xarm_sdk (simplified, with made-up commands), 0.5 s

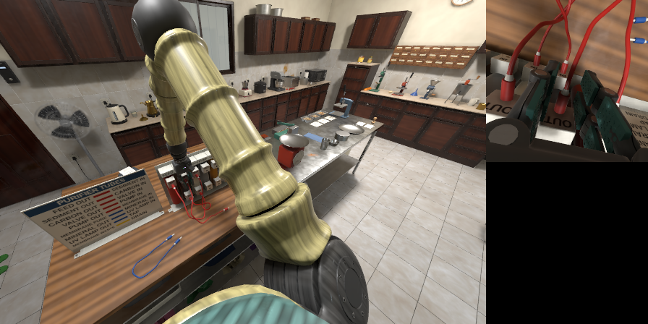R 726 -407 235, 0 0 -100, 28 96 0, 30. Base. Head -54 36. Camera 102 -71 845, 48 -65 -59, -81 -59 0
arm.set_servo_cartesian([726.0, -407.4, 235.3, 180.0, -0.3, 164.0])
arm.set_gripper_position(231)
base.move(0.0, 0.0, 0.0)
head.move(-53.6, 36.4)

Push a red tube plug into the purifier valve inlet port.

arm.set_servo_cartesian([687.6, -425.9, 282.6, 180.0, -0.2, 155.7])
